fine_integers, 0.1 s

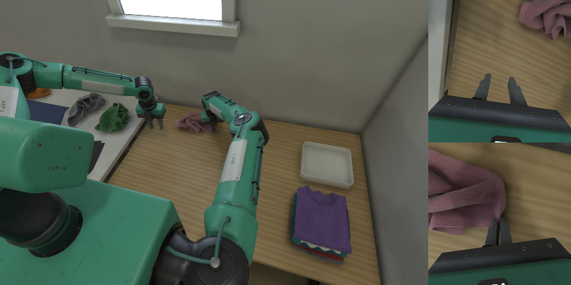R 773 -18 22, 13 6 -99, 37 -93 -1, 4. L 606 194 152, 0 0 -100, 17 -99 0, 36. Base. Camera 16 -287 871, 60 22 -77, 28 -96 -5
77341,-1784,2189,-30451,-5747,-2171,439,60585,19354,15246,-31276,-2675,31,3624,0,0,0

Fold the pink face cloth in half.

76512,-2460,3456,-30194,-6091,-2170,0,60532,19317,15306,-31274,-2673,22,3624,3,-10,-1
